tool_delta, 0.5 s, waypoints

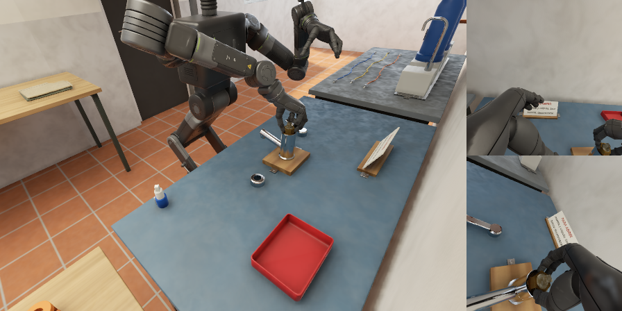R 163 405 679, 0 100 0, 99 0 11, 26, tips 14 27 124, 24 68 126, 6 68 125, -10 43 56, -22 42 51. L 300 225 896, -29 67 -68, -87 11 48, 96, tips 15 12 123, 21 -106 124, 4 -106 125, -13 -107 122, -28 -104 102. Base. Camera 546, -4 60 80, 100 7 0

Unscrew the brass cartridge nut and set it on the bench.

R502500500500500433485t503524492i498485496m499486495r500500500l500500500 L500501500 B500500500
